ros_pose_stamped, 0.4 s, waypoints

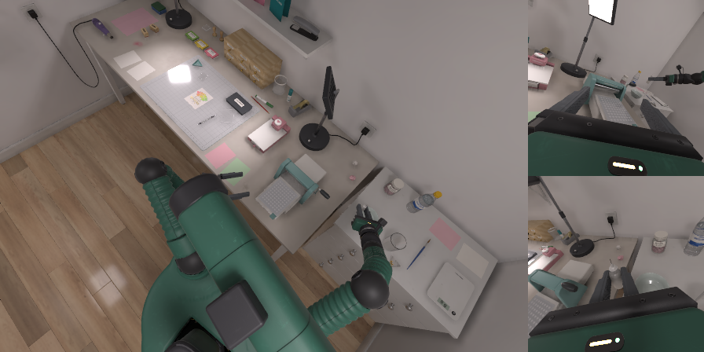R 675 -228 215, 79 30 -53, 35 -94 0, 23. L 448 271 171, 78 -62 -7, -59 -76 26, 110. Base. Camera 36 12 1290, 41 17 -90, 59 -80 12
right_pose: {position: {x: 0.6749, y: -0.2279, z: 0.2148}, orientation: {x: -0.860, y: -0.157, z: -0.477, w: 0.088}}
right_gripper: {position: 0.0225}
left_pose: {position: {x: 0.4476, y: 0.2708, z: 0.1708}, orientation: {x: 0.717, y: -0.150, z: 0.607, w: 0.309}}
left_gripper: {position: 0.1100}
base: {forward: 0.0000, left: 0.0000, turn_left: 0.000}

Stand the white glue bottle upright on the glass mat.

right_pose: {position: {x: 0.6744, y: -0.2262, z: 0.2156}, orientation: {x: -0.860, y: -0.157, z: -0.477, w: 0.087}}
right_gripper: {position: 0.0154}
left_pose: {position: {x: 0.4472, y: 0.2723, z: 0.1705}, orientation: {x: 0.716, y: -0.149, z: 0.607, w: 0.310}}
base: {forward: -0.0058, left: 0.1181, turn_left: 0.120}
